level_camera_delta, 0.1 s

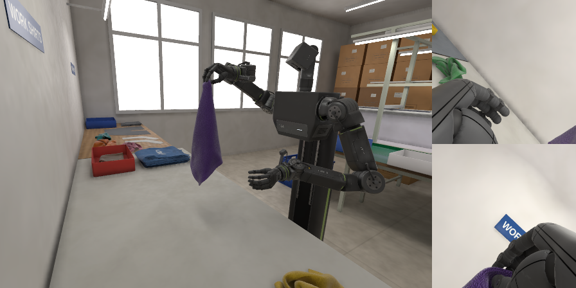R -29 -36 822, -64 66 -39, -56 -75 -35, 1, tips 13 37 102, 19 50 106, 4 50 106, -10 43 102, -23 45 92. L 142 306 748, -98 9 15, 15 -1 99, 49, tips 13 -9 105, 18 -70 105, 3 -70 105, -11 -71 102, -23 -73 92. Base. Camera 514, 1 24 97, 100 -3 0

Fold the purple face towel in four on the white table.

R502476495495507506499t502514494i498487495m500493497r500501500l500501500 L491499479501505508501t500500500i500500500m500499500r500500500l500500500 B500500500
